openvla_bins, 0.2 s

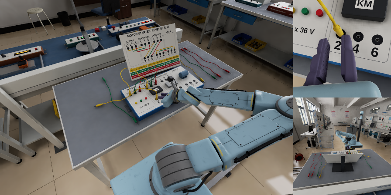R 91 -13 789, -65 -3 76, 63 -59 51, 19. Base. Head -32 49. Camera 1481, 0 -65 -76

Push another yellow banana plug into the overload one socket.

136 115 102 125 134 130 66 128 128 128 128 128
